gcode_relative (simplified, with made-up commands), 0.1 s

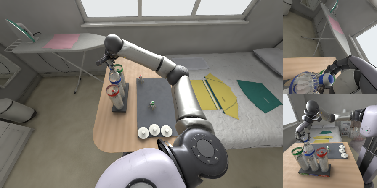R 583 -13 350, -1 0 -100, 96 28 -1, 22, tips 13 21 104, 20 55 105, 5 56 105, -9 34 54. Base. Head -21 57. Camera 117 -25 735, 50 -19 -84, -36 -93 0

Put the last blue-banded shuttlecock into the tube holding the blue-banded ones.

G91 G1 X0.2 Y-0.3 Z-0.5 A0.0 B0.0 C0.0 S19.6
